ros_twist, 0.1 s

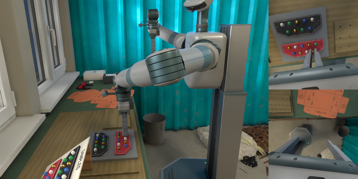R 324 -261 336, 0 0 -100, 0 -100 0, 128. L 447 349 47, 0 0 -100, 17 -98 0, 11. Base. Camera 300 1240 537, 10 -95 -29, -99 -10 -3

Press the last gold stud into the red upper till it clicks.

right_twist: {linear: {x: -0.004, y: -0.001, z: 0.001}, angular: {x: 0.00, y: 0.00, z: 0.00}}
right_gripper: {position: 0.128}
left_twist: {linear: {x: -0.003, y: 0.005, z: -0.050}, angular: {x: 0.00, y: 0.00, z: 0.00}}
left_gripper: {position: 0.000}
cmd_vel: {linear: {x: 0.000, y: 0.000}, angular: {z: 0.00}}
